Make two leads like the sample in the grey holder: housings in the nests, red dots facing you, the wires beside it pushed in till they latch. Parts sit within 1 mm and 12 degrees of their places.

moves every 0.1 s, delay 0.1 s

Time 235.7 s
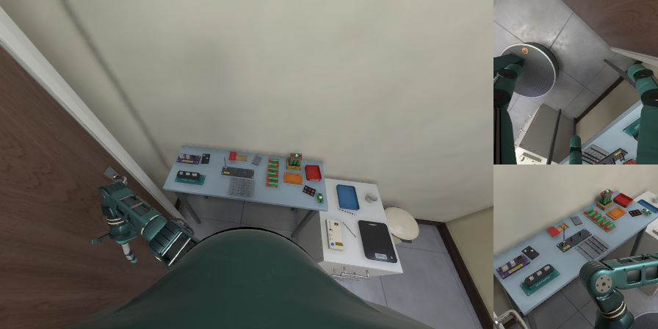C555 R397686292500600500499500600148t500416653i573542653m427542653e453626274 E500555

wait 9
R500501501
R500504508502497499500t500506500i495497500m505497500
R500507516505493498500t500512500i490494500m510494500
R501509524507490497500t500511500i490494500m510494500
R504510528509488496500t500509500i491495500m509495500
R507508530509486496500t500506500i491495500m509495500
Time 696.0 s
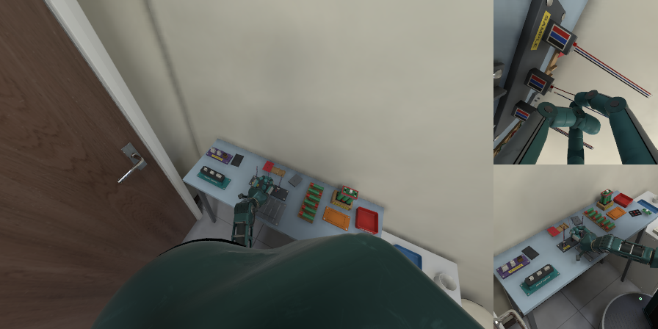C555 R526686357548512587504401511009t500522618i506504650m492505651e494648244 E465555

hold
hold
R500500499502500501500
R501500498504500502500
R501500499503500502500
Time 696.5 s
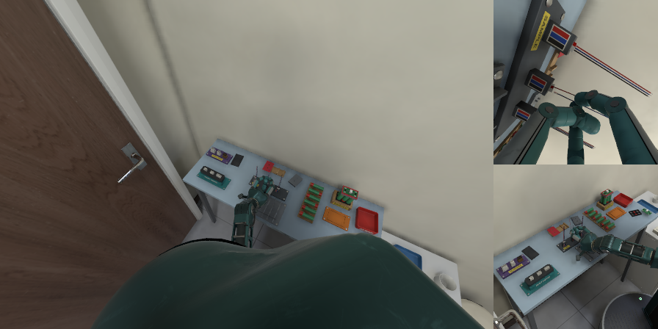C555 R526686356548510587506401509009t500522619i506504650m492505651e494648243 E465555

hold
hold
R500500500
hold
hold
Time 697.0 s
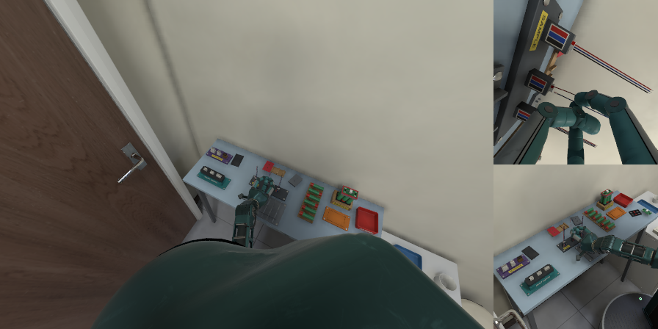C555 R526686356548510587507401508009t500522618i506504650m492505651e494648243 E465555

R499500501
R498501503
R498501503
hold
hold
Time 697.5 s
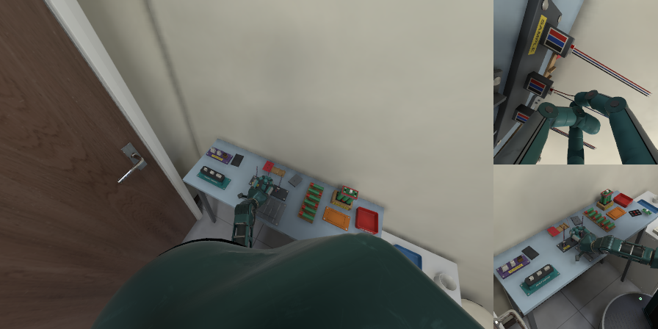C555 R525687357548510587507401508009t500522619i506504650m492505651e494648244 E465555

hold
hold
R500501500
R500502500
hold
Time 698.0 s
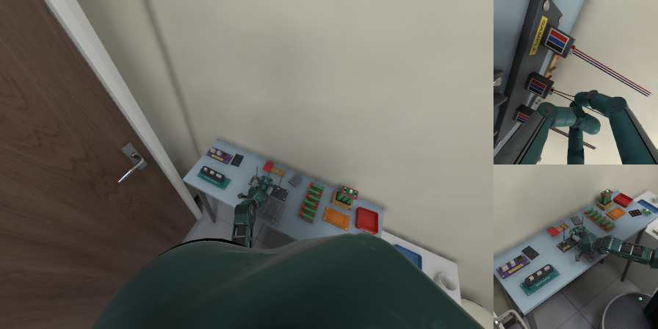C555 R525687357548510587507401508009t500522618i506504650m492505651e494648244 E465555

hold
R499500499
R497501499
R496501499
R496501499
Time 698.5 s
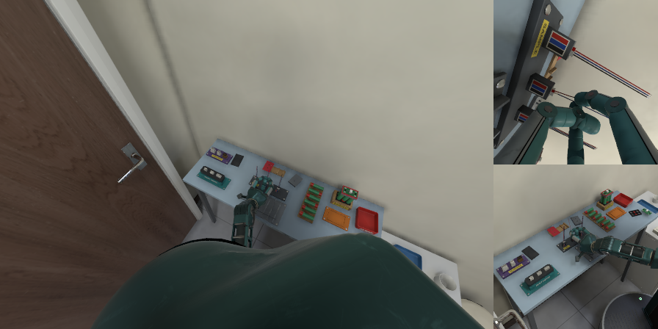C555 R525687357548510587507401508009t500522619i506504650m492505651e494648244 E465555

hold
hold
hold
R499500500
hold
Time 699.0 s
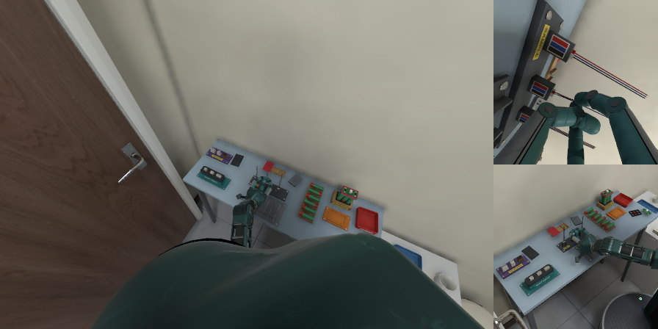C555 R524687357548510587507401508009t500522618i506504650m492505651e494648243 E465555

hold
hold
R501500500
R503500501
R504500501
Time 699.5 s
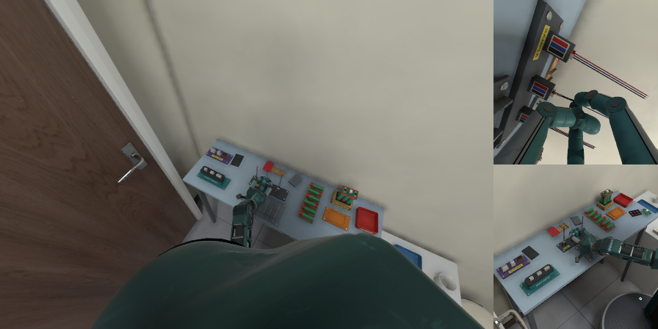C555 R524687357548510587507401508009t500522618i506504650m492505651e494648243 E465555

R503499501
R502500500
hold
hold
hold
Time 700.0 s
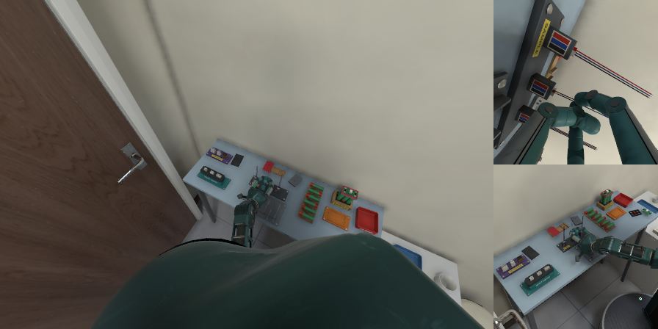C555 R525687357548510587507401508009t500522618i506504650m492505651e494648244 E465555

hold
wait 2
R501501500
hold
R501501501
R501501501
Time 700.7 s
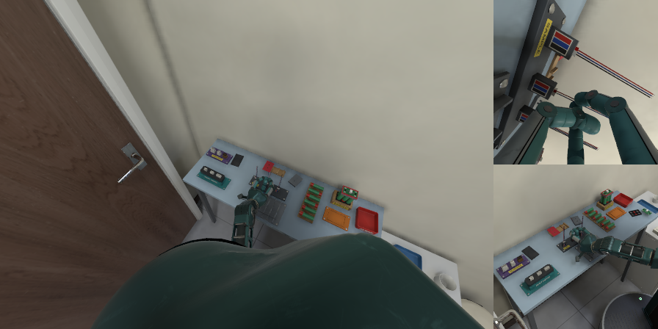C555 R525688357548510587507401508009t500522619i506504650m492505651e494648244 E465555

hold
hold
R500500500
hold
hold
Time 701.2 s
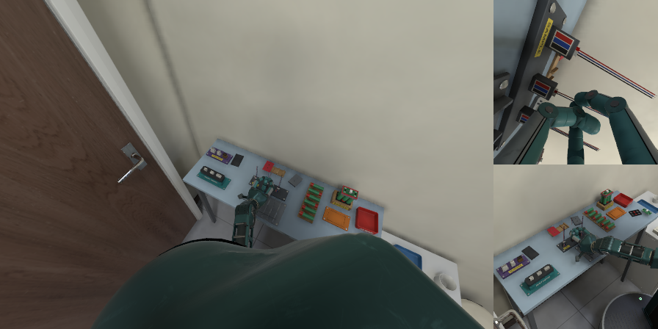C555 R526688357548510587507401508009t500522618i506504650m492505651e494648244 E465555

R500501500
R500502500
R501502500
hold
R500501500
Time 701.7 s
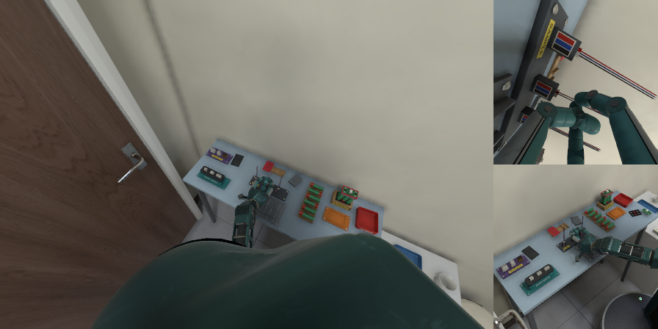C555 R526689357548510587507401508009t500522618i506504650m492505651e494648244 E465555

R500501500
R500501501
R501501501
hold
R501500500
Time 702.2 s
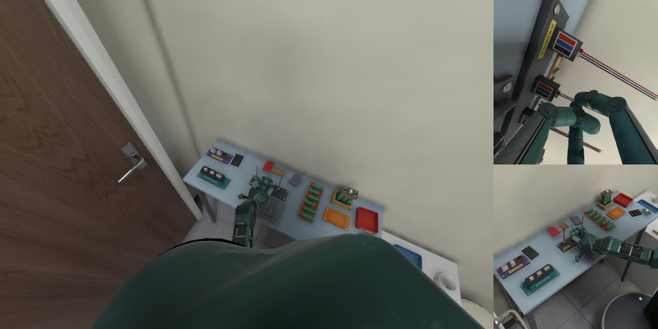C555 R526689357548510587507401508009t500522618i506504650m492505651e494648245 E465555

hold
R500500499
R499501498
R499501498
hold
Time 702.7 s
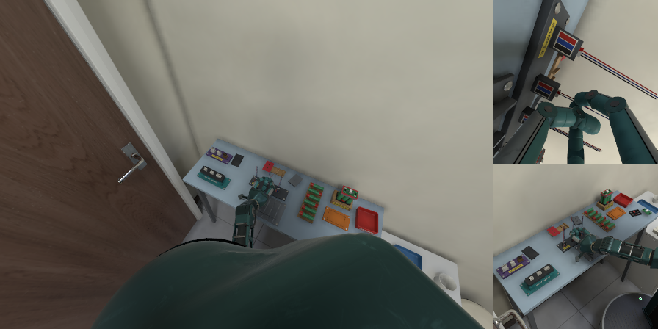C555 R526689357548510587507401508009t500522618i506504650m492505651e494648244 E465555

R499501500
R499501501
hold
R500501502
R501501502
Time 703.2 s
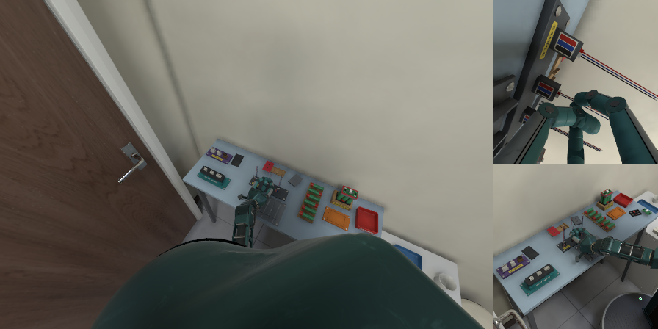C555 R526689357548510587507401508009t500522619i506504650m492505651e494648244 E465555

R501500501
R501500499
hold
hold
hold
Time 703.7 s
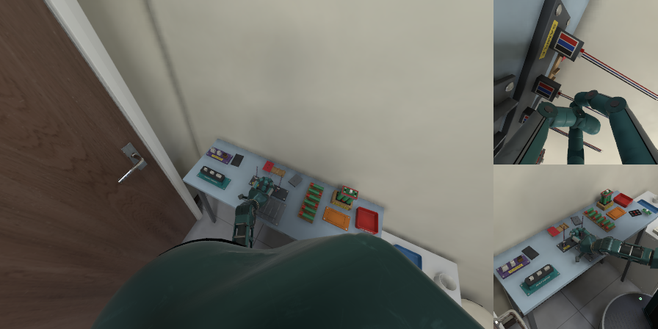C555 R526689357548510587507401508009t500522618i506504650m492505651e494648245 E465555

Ri502501500m498501500
Rt500500501
Rt500501500i502501500m498501500
Rt500499500i502501500m498501500
Rt500499500i503502501m498501500
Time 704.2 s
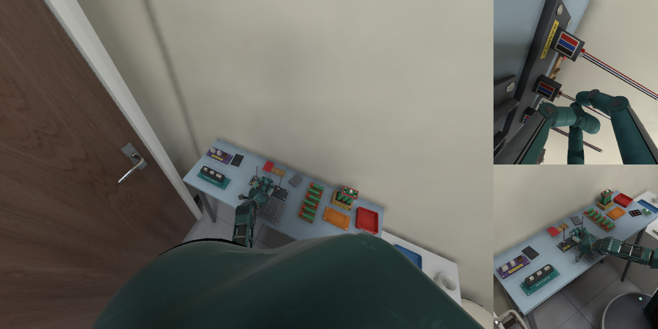C555 R526689357548510587507401508013t500523619i508505650m490506651e494648245 E465555

hold
Rt500500499
Rm500500501
Ri499500501m502499501
Rt500501499m502499500
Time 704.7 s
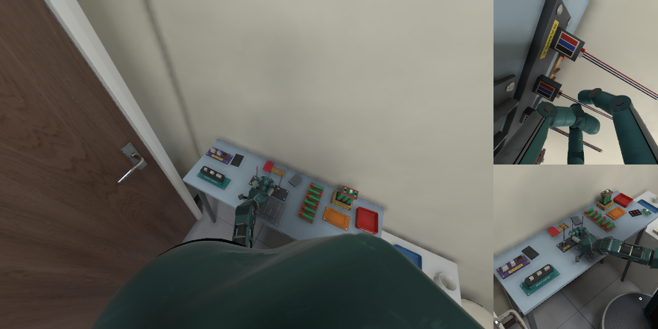C555 R526689357548510587507401508015t500522618i511506651m488507651e494648245 E465555

Rm501499501
Rt500500501
R499500498t500500503
R494498490500501501500
R490496482500502503500t500500503
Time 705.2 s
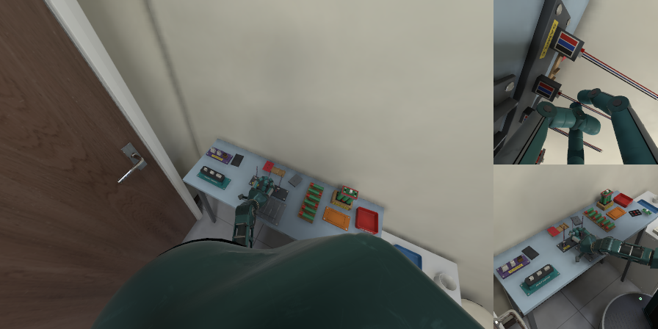C555 R526689356548510587507401508014t500522619i510506652m490506653e494648243 E465555

R492494482499505507500t500500503
R494492486497508512500t500500504
R496493490496510514500t500500502
R497496491496510515500t500500499
R497497492496510515500t500500499
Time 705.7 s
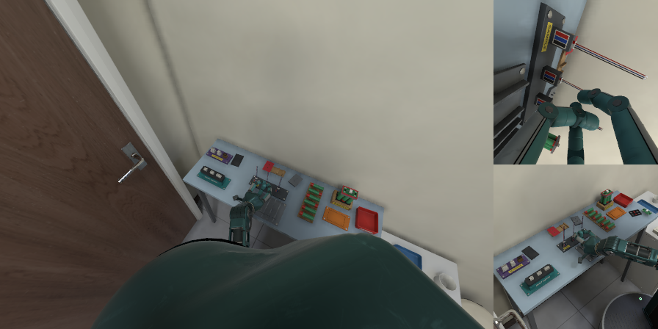C555 R522686348555524580526404510014t500522624i510506652m490506653e494648238 E465555

R497498492496511515500t500500499
R498499493496511514500
R498500493496510514500t500500501
R499501493496510515500t500499502
R499502493496510515500
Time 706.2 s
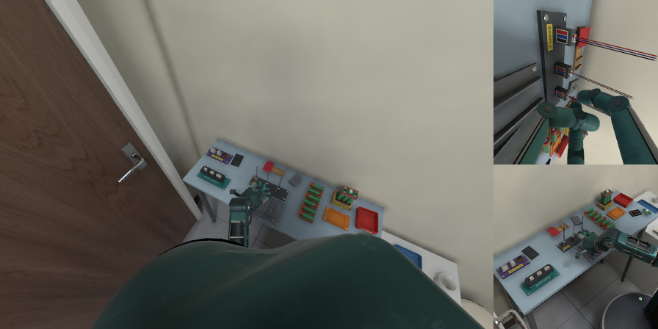C555 R521686343560546566554416509014t500522623i510506652m490506653e494648241 E465555

R499502493495510515500t500500499
R498501492495510515500
R498502492496511514500
R498503492495511514500
R499502493495510515500t500500501
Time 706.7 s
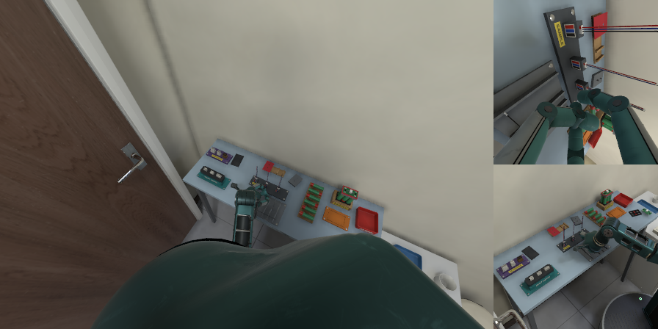C555 R520688338556567549576435503014t500522623i510506652m490506653e495648246 E465555

R499501493495510515500t500500502
R499502492495510515500
R499502492495510515500t500500499
R499502492495511514500
R499501492495511514500
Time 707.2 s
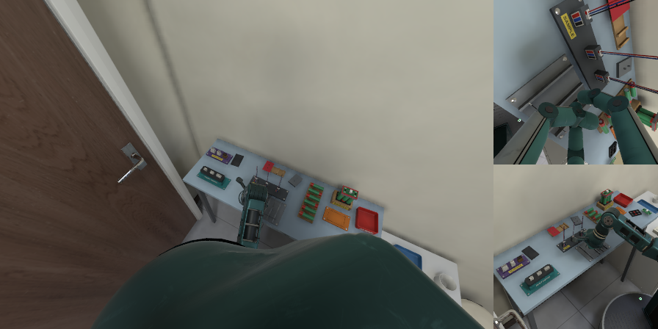C555 R519690334542585533591458492014t500522624i510506652m490506653e496647251 E465555

R499501492495510515500
R499502492495510515500t500500501
R499502493495510515500t500500502
R499502493495510514500
R499502492495510514500t500500499
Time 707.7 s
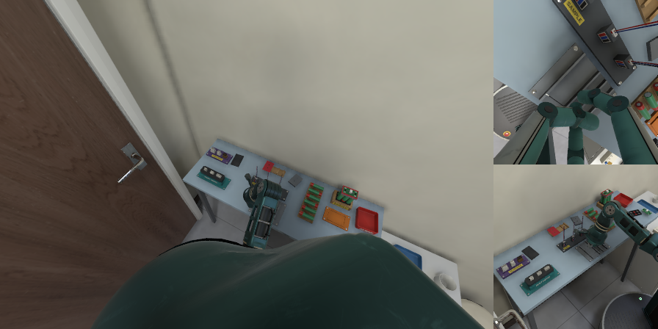C555 R517691329522596518596483476014t500522624i510506652m490506653e500647254 E465555

R499503492495510515500
R499504492495510514500
R499505493495509513500
R499506494496508511500t500500501
R500506495497506509500
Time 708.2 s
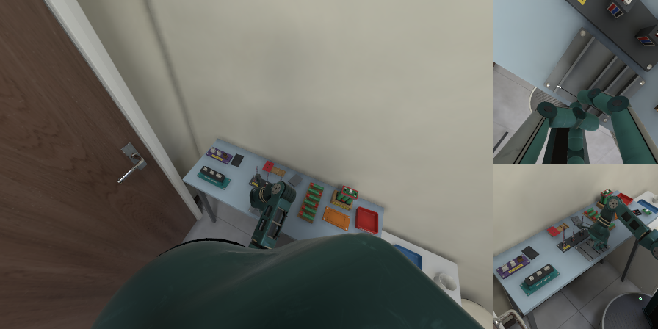C555 R516693325498600507591504460014t500522623i510506652m490506653e503646256 E465555

R500509496498504506500
R500511497499502503500t500500499
R499507499500501501500
R500502500t500500499
R500500500500500500500
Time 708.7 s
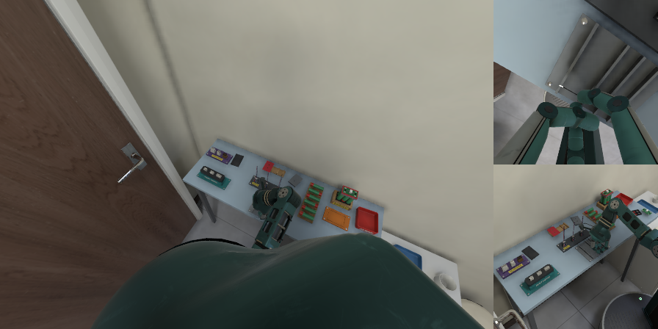C555 R516697323491599505588510454014t500522623i510506652m490506653e503646256 E465555

Rt500500501
hold
R500502500
R500504500t500500499
R500505500
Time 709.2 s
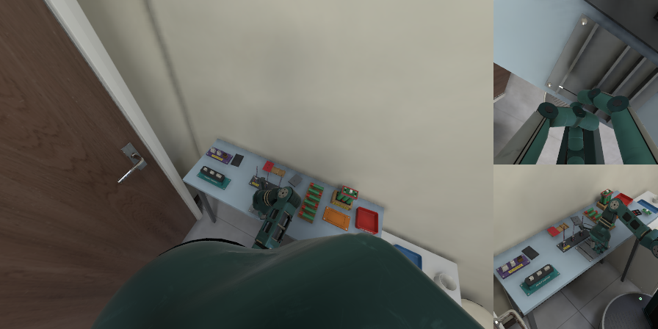C555 R516698323491599505588510454014t500522624i510506652m490506653e503646256 E465555

R500505500t500500499
R500505500
R500505500t500500501
R500505500t500499502
R500504500
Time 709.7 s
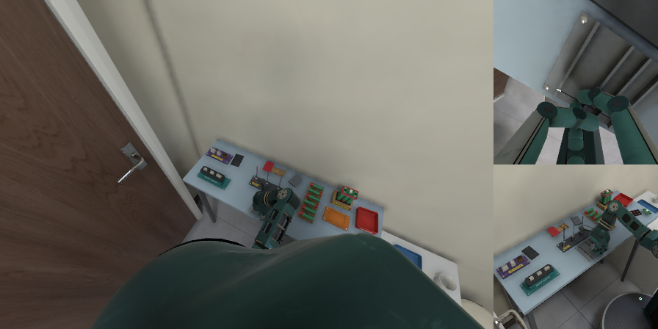C555 R516701323491599505588510454014t500522624i510506652m490506653e503646256 E465555

R500502500t500500498
Rt500500498m499501500
Rm498501501
Ri501501501
Rt500500502m497502502
hold
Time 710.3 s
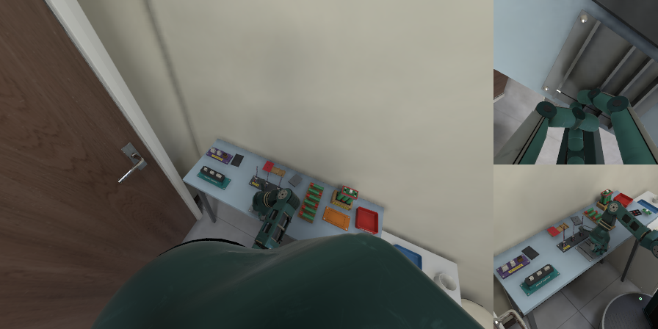C555 R516701323491599505588510454013t500522622i510506652m490506652e503646256 E465555

Ri494496497m506496497
Rt500500498i493496496m507496496
Rt500500498
hold
Ri496498498
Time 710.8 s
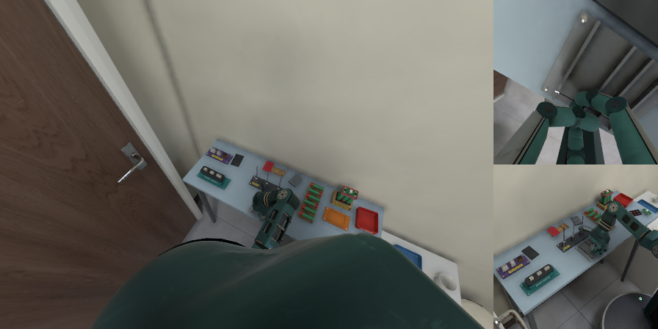C555 R516701323491599505588510455009t500522622i507504650m493504651e503646256 E465555

Rt500500499m504498498
hold
Rt500499499
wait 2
R500493500500500499500t500500499
R500486501501499498500t500501498
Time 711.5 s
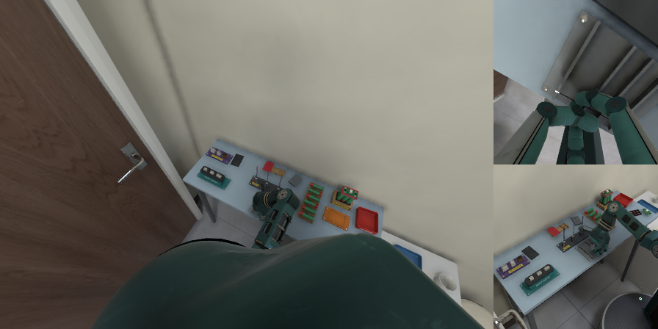C555 R516701323491599505588510454008t500521621i507504651m493504651e503646256 E465555

R501485504502495494500
R501487506503492491500t500501498
R501489508504491488500t500501500
R502491508504490486500t500500499
R502493508504489486500
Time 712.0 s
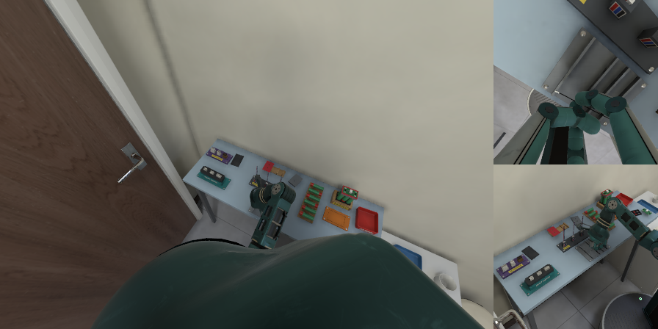C555 R517693327508599511594495467009t500522619i507504651m493504651e501646256 E465555

R502494508504489486500
R502495507504490486500
R501496507505490486500
R501496507505489486500
R502497508504489486500
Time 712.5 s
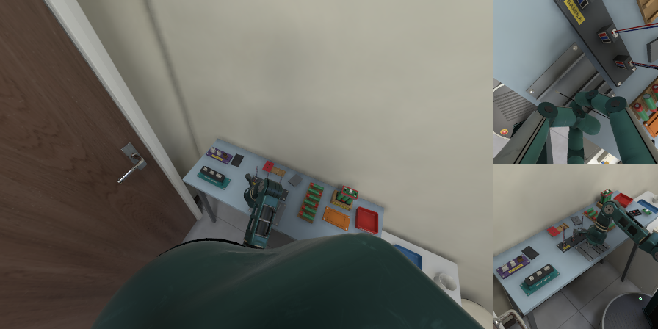C555 R519691331529593521595474484009t500522618i507504651m493504651e499647254 E465555

R502497508504490486500
R502497507505490486500
R501497506505489486500
R501497507504489486500
R502497507504490486500
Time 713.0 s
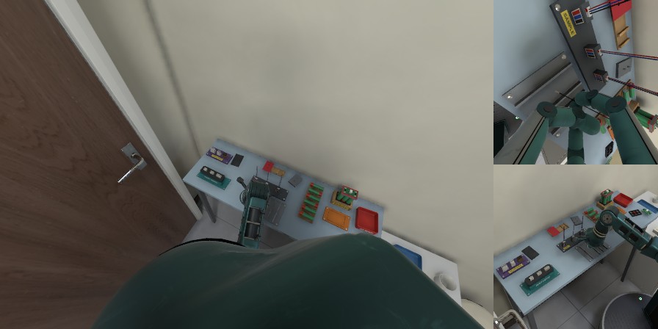C555 R520689336548579538586448501009t500522618i507504651m493504651e496647250 E465555

R502497507505490486500
R502497507505489486500
R502497506504489486500
R502497506504490486500
R501497506504490486500
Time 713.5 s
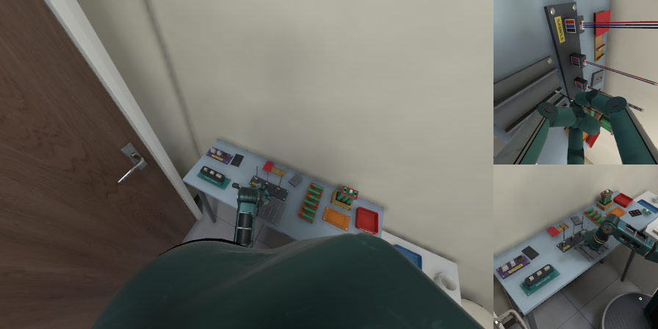C555 R522686340557561554568427511009t500522618i507504651m493504651e494648245 E465555

R501496507504489486500
R501496507505489485500
R502497506505490485500
R502497506504490486500
R501498507504490486500
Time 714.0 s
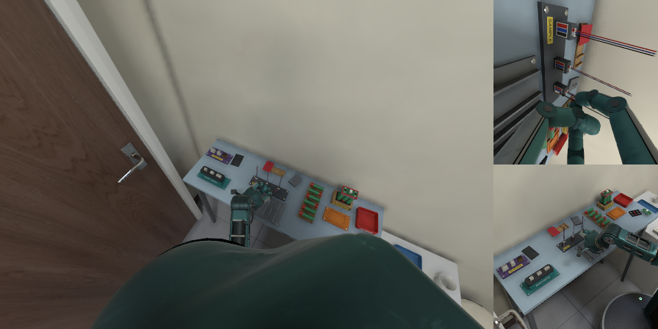C555 R523684344559540570543411515009t500522618i507504651m493504651e494648240 E465555

R502499508504490486500
R502500508504490486500
R502500509504490486500
R502502509504490487500
R503504509503491488500
